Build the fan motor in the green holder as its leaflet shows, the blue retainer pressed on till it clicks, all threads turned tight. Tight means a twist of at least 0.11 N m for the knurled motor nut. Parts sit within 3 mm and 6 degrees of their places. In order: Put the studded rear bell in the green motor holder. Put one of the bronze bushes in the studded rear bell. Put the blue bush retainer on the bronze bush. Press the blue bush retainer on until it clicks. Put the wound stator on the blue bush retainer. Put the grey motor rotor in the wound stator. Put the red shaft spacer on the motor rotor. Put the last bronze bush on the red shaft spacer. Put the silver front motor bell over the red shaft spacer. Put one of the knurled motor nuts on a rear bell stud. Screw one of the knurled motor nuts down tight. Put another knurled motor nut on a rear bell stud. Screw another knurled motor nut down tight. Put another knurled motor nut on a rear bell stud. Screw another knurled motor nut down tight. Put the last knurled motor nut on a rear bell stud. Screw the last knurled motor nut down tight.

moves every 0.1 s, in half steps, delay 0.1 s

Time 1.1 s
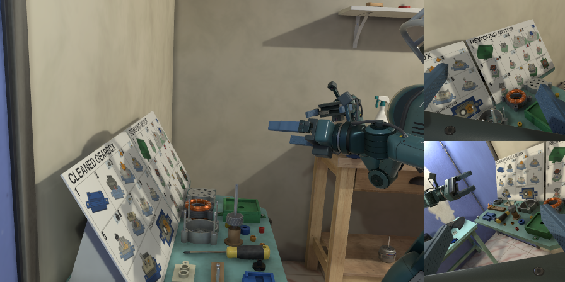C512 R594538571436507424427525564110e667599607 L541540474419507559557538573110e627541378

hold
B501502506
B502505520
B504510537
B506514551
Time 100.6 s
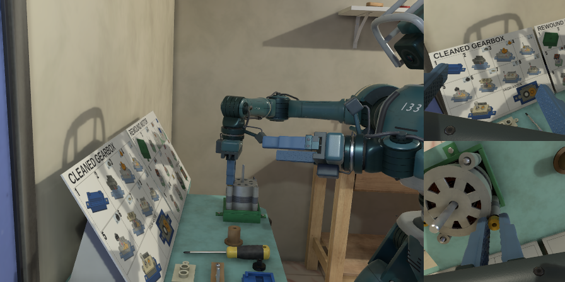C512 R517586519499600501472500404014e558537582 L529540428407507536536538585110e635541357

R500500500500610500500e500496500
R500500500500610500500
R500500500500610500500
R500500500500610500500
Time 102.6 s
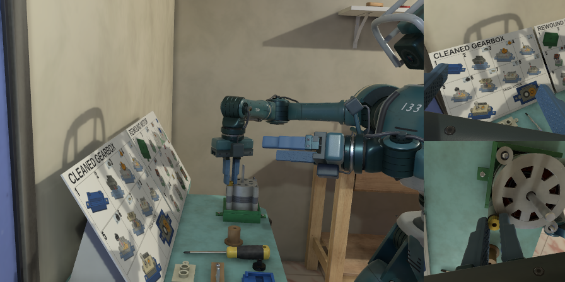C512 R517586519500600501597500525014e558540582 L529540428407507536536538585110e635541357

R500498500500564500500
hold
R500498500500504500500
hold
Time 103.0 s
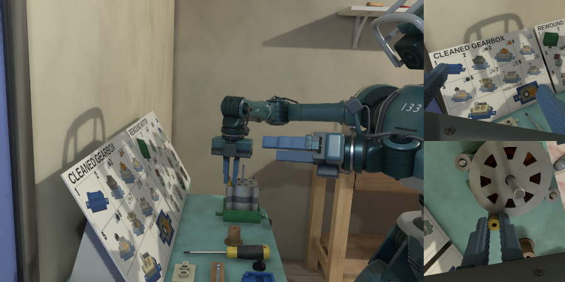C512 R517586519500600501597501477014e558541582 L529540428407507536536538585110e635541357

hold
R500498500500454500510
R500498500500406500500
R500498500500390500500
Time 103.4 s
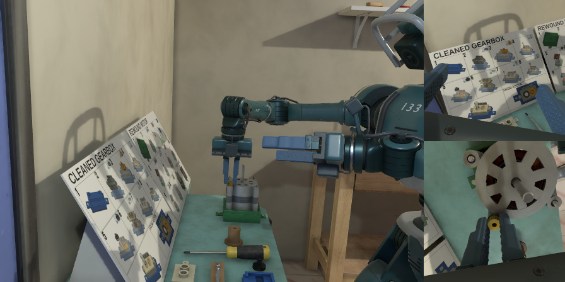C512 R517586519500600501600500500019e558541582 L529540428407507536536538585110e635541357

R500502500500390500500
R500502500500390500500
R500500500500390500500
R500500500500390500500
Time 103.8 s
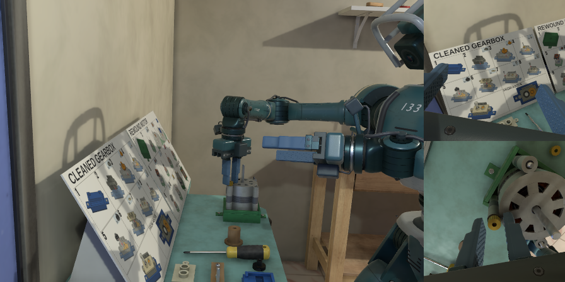C512 R517586519500600501567500574024e558540582 L529540428407507536536538585110e635541357

R500500500500390500500
R500500500500390502500e500488502
R500500500500390502500
R500500500500390500500
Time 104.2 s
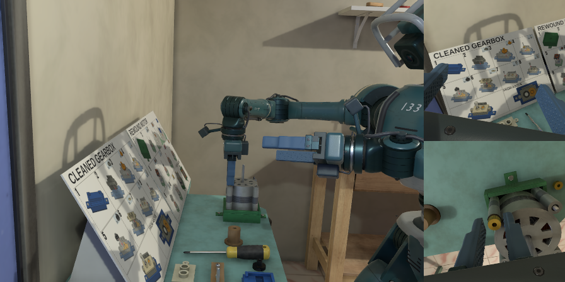C512 R517586519499600501491499600024e558539582 L529540428407507536536538585110e635541357

R500500500500390500500
R500500500500390500500
R500500500500390500500
R500500500500390500500
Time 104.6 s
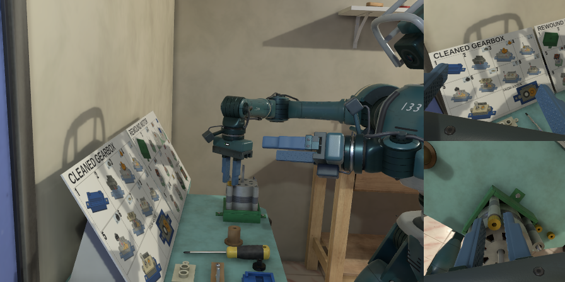C512 R517586519499600501420499560024e558538582 L529540428407507536536538585110e635541357

R500500500500390500500
R500500500500390500500
R500498500500390500500
R500500500500390500500
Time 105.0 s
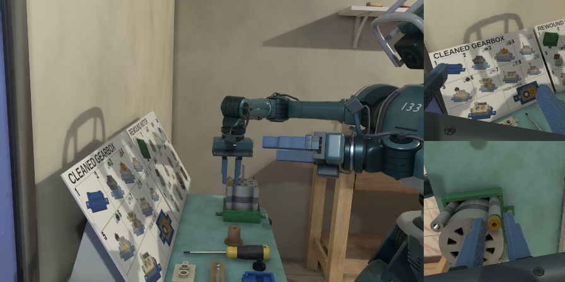C512 R517586519499600501402499481024e558538582 L529540428407507536536538585110e635541357

R500500500500390500500
R500500500500390500500
R500500500500390500500
R500500500500390500500
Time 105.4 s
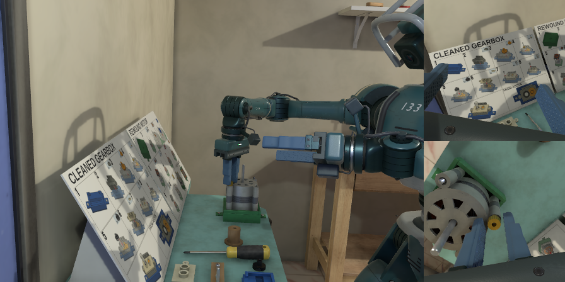C512 R517586519499600500448500415024e558537582 L529540428407507536536538585110e635541357

R500500502500390500500
R500500502500390500500e498490498
R500500500500406500484
R500500498500482500500
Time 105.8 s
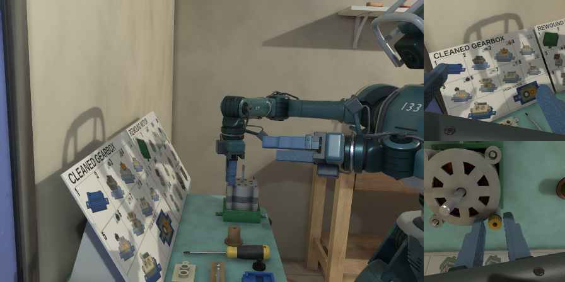C512 R517586519500600501527501404024e558536582 L529540428407507536536538585110e635541357

R500500500500564500500
R500500500500602500500
R500500500500608500500
R500500500500610500500
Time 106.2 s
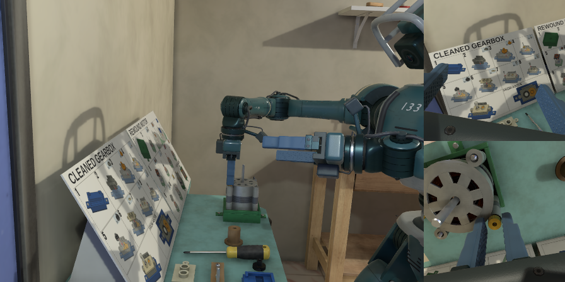C512 R517586519500600501482500402016e558536582 L529540428407507536536538585110e635541357

R500500500500610500500
R500500500500610500500
R500500500500608500500
R500500500500608500500
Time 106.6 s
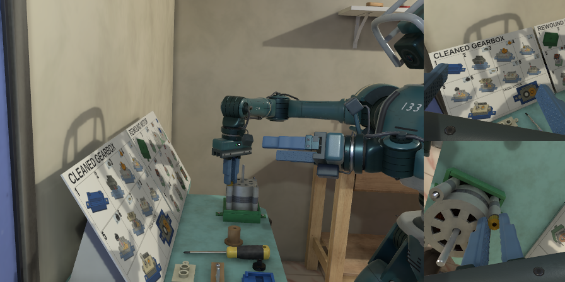C512 R517586519499600501415500447014e558537582 L529540428407507536536538585110e635541357

R500500500500610500500
R500500500500610500500
R500500500500610500500
R500500500500608500500
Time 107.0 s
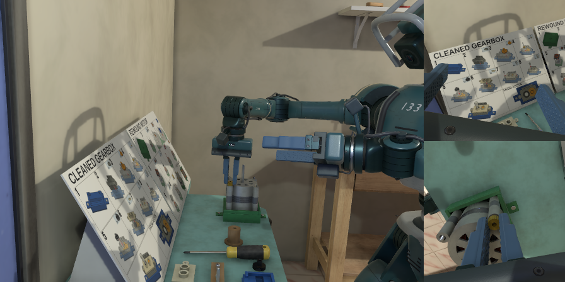C512 R517586519499600501404499526014e558538582 L529540428407507536536538585110e635541357

R500500500500608500500
R500500500500610500500e500498500
R500500500500610500500
R500500500500610500500
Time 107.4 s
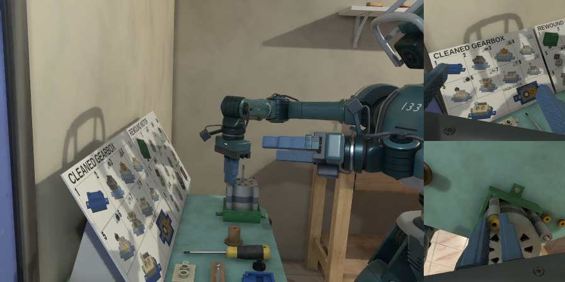C512 R517586519499600501454499589014e558538582 L529540428407507536536538585110e635541357

R500500500500606500500
R500500500500586500500
R500500500500566500500
R500500500500558500500
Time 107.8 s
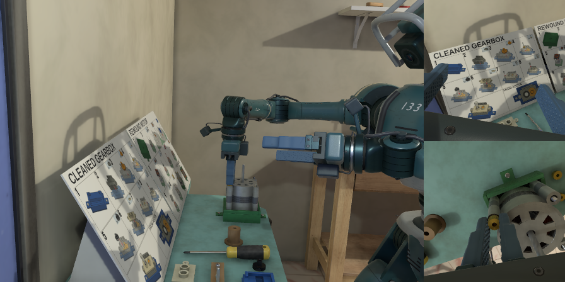C512 R517586519500600501523499597014e558539582 L529540428407507536536538585110e635541357

R500500500500556500500
R500500500500556500500
R500500500500556500500
R500500500500554500500
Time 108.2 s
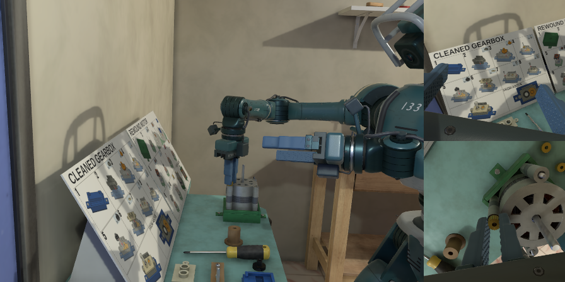C512 R517586519500600501562499579014e558540582 L529540428407507536536538585110e635541357

R500500500500554500500
R500500500500556500500
R500500500500556500500
R500500500500554500500
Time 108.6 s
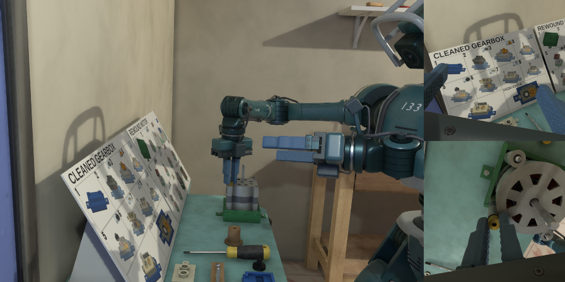C512 R517586519500600501588500547014e558540582 L529540428407507536536538585110e635541357

R500500500500556500500e500492502
R500500500500556500500
R500500500500556500500
R500500500500556500500
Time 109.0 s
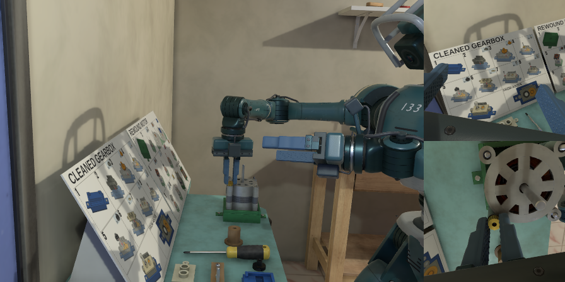C512 R517586519500600501600500507014e558539582 L529540428407507536536538585110e635541357

R500500500500552500500
R500500500500532500500
hold
hold
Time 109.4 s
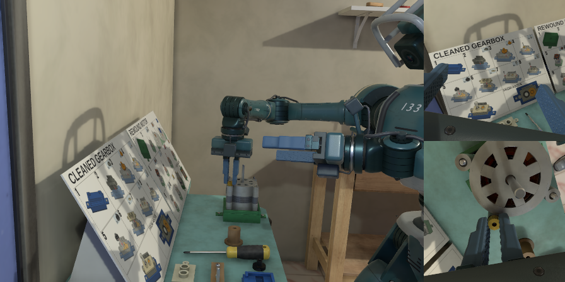C512 R517586519500600501597500477014e558540582 L529540428407507536536538585110e635541357

R500500500500450500510
R500500500500400500500
R500500500500384500500
R500500500500382500500
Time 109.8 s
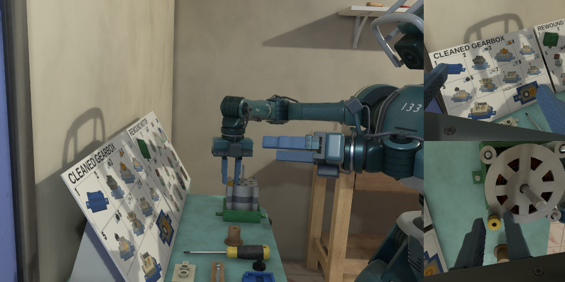C512 R517586519500600501597500524024e558540582 L529540428407507536536538585110e635541357

R500498500500382500500
R500498500500390500484
R500500500500430500500
hold
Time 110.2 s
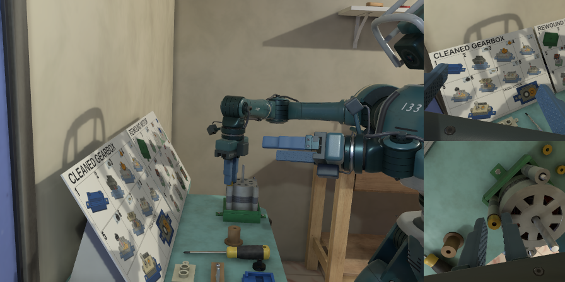C512 R517586519500600501549499587016e558539582 L529540428407507536536538585110e635541357

hold
R500502500498502500500
R500502500498514500500
R500502500500526500500
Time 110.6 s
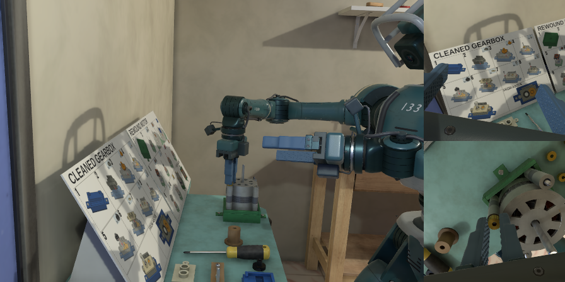C512 R517586519500600501546500589015e558539582 L529540428407507536536538585110e635541357

R500500500500522500500
R500500500500514500500
R500500500500508500500
R500500500500506500500
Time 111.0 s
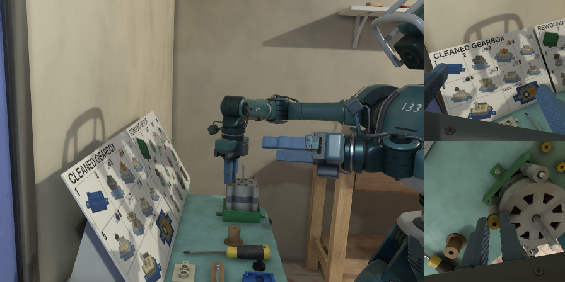C512 R517586519500600501558500581015e558539582 L529540428407507536536538585110e635541357

hold
hold
R500500500500510500500
R500500500500518500500
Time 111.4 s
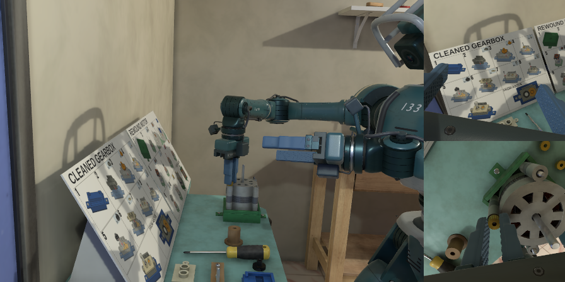C512 R517586519500600501560500580015e558539582 L529540428407507536536538585110e635541357

R500500500500516500500
R500500500500512500500
R500500500500508500500
R500500500500506500500
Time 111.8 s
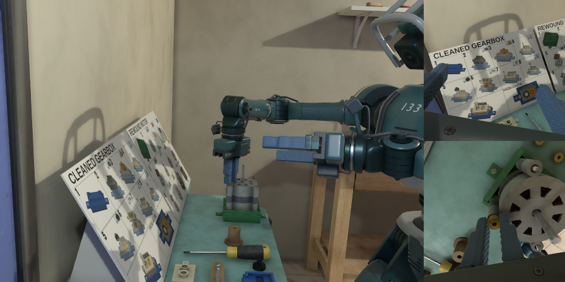C512 R517586519500600501569500573015e558539582 L529540428407507536536538585110e635541357

hold
hold
R500500500500514500500
R500500500500526500500
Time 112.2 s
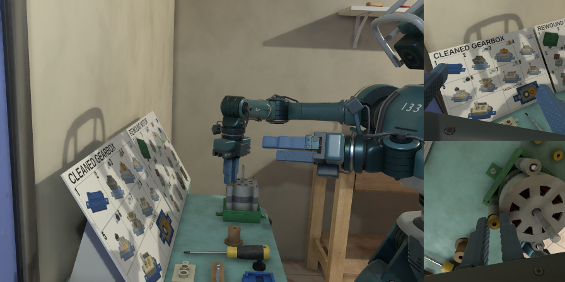C512 R517586519500600501571500571015e558539582 L529540428407507536536538585110e635541357

R500500500500524500500
R500500500500514500500
R500500500500508500500
R500500500500506500500
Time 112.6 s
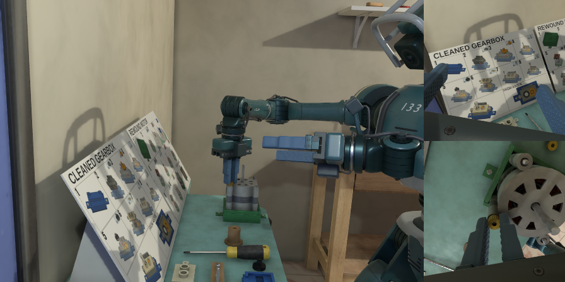C512 R517586519500600501580500560015e558540582 L529540428407507536536538585110e635541357

hold
hold
R500500500500502500511
hold
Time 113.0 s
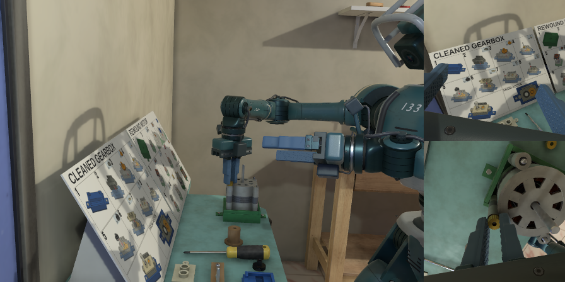C512 R517586519500600501581500558016e558540582 L529540428407507536536538585110e635541357

R500500500500500500500
hold
hold
hold
R500500500500500500483
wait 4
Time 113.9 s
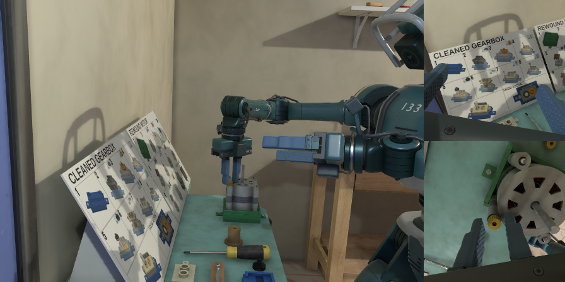C512 R517586519500600501581500558025e558540582 L529540428407507536536538585110e635541357

hold
hold
hold
R500500500500514500500
R500500500500538500500
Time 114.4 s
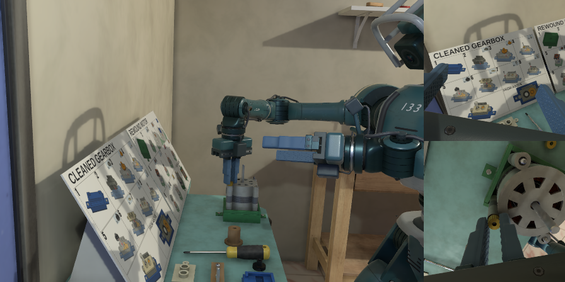C512 R517586519500600501581500558015e558540582 L529540428407507536536538585110e635541357

R500500500500542500500
R500500500500528500500
R500500500500514500500
R500500500500506500500
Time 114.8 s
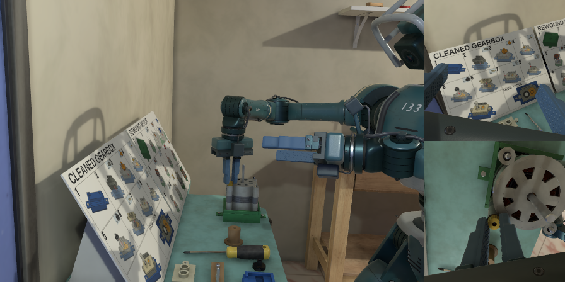C512 R517586519500600501593500537014e558540582 L529540428407507536536538585110e635541357

R500500500500504500500
hold
hold
R500500500500516500500
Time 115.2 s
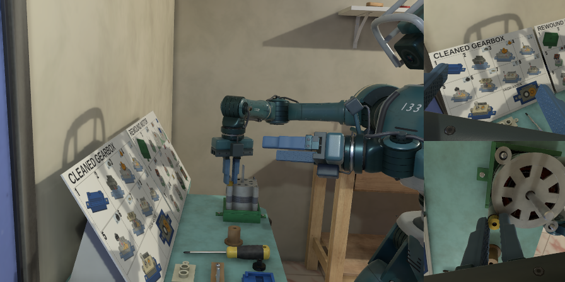C512 R517586519500600501594500533014e558540582 L529540428407507536536538585110e635541357

R500500500500532500500
R500500500500528500500
R500500500500516500500
R500500500500508500500
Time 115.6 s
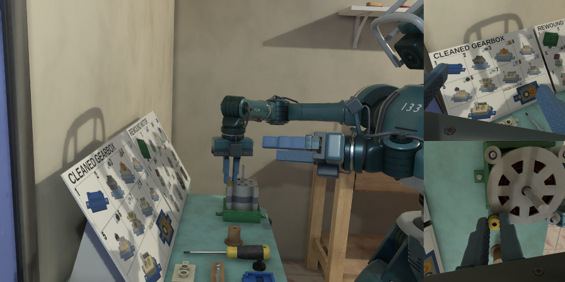C512 R517586519500600501598500519014e558540582 L529540428407507536536538585110e635541357

R500500500500506500500
hold
hold
R500500500500510500500
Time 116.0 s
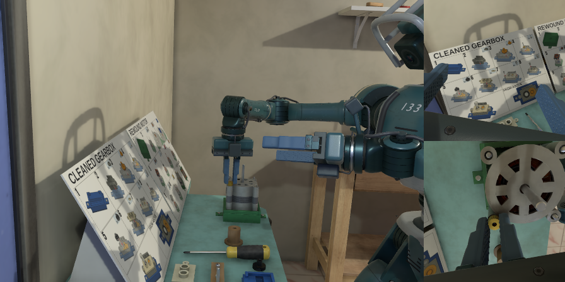C512 R517586519500600501599500514014e558540582 L529540428407507536536538585110e635541357

R500500500500520500500
R500500500500518500500
R500500500500512500500
R500500500500508500500
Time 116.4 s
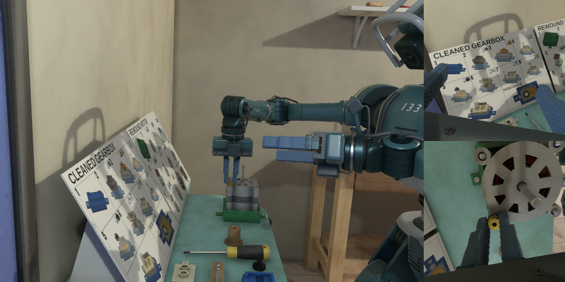C512 R517586519500600501600500505014e558540582 L529540428407507536536538585110e635541357

R500500500500506500500
hold
hold
R500500500500502500511
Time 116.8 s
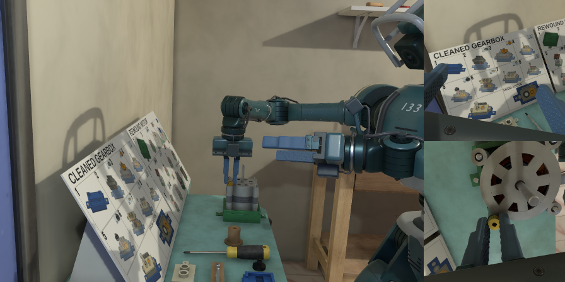C512 R517586519500600501600500500014e558541582 L529540428407507536536538585110e635541357

hold
hold
hold
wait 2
R500482500500494500500
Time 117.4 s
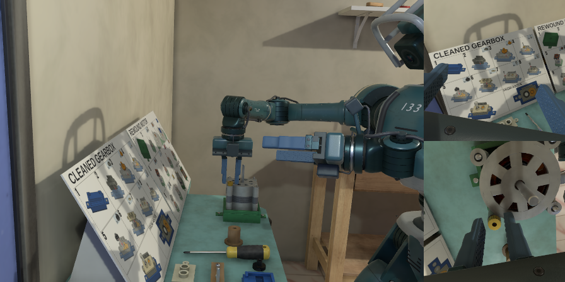C512 R517586519500600501600500499025e558541582 L529540428407507536536538585110e635541357

R500460500500484502500
R498438500502460508500
R500430506504436512503
R508440524504422514500
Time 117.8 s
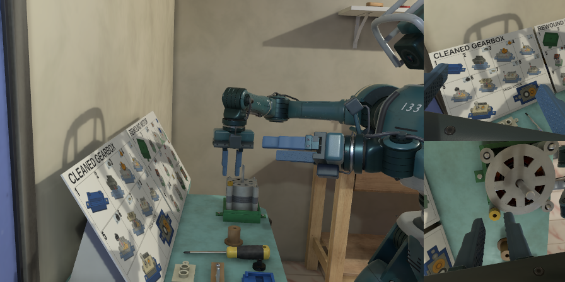C512 R517578519497600501599503514025e558537582 L529540428407507536536538585110e635541357

R516462544504418514500e530478554
R524486562504418514500
R532502574504418514500
R535512578504418514500
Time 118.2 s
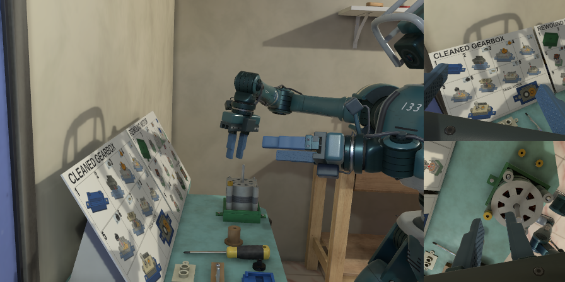C512 R520569528486599499572511568028e564532593 L529540428407507536536538585110e635541357

R532518574504418514503
R526528560504418514500
R522540548506418514500
R516554534506418514500
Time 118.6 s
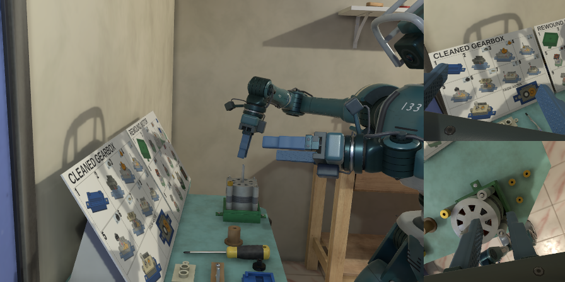C512 R527574543479597490517513598031e580536610 L529540428407507536536538585110e635541357

R510566520504418514500
R506578508504418514500
R504586502504418514500
R502584498504424514500e514514506
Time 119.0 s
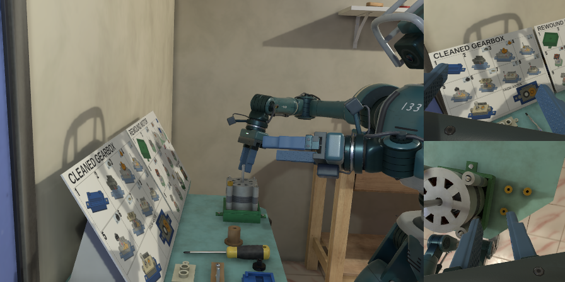C512 R530588548478595480456509589031e591540617 L529540428407507536536538585110e635541357

R502572498504436512500e506512502
R502552498504452510500e502510500
R502534498502468506500
R500516498500484504500
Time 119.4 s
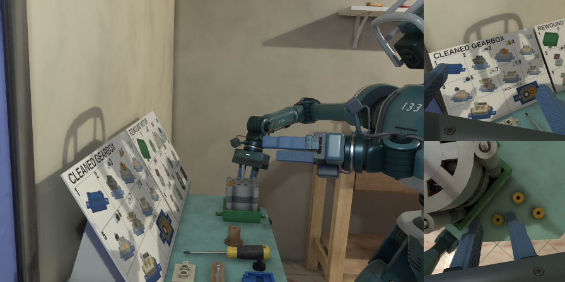C512 R531603548482594472419501558031e592543617 L529540428407507536536538585110e635541357

R500506500
R500500500500500500500
hold
R500502500
R498518500
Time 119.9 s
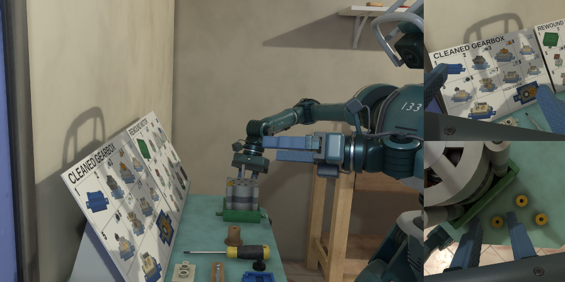C512 R531606547482594471415500552031e592543617 L529540428407507536536538585110e635541357

R498534500
R500534500
R500526500
R500514500
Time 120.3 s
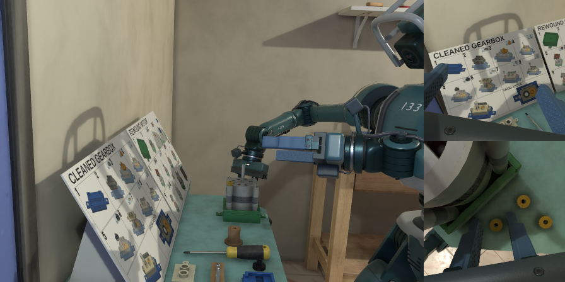C512 R530611547482594471415500552031e592545617 L529540428407507536536538585110e635541357

hold
hold
R502500502500500500477
hold
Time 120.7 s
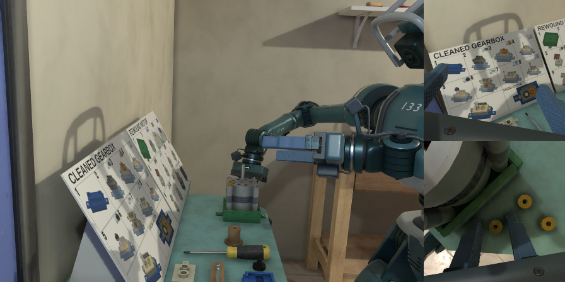C512 R530613547482594471415500552031e592546616 L529540428407507536536538585110e635541357

R500500500
hold
hold
hold
R500496500
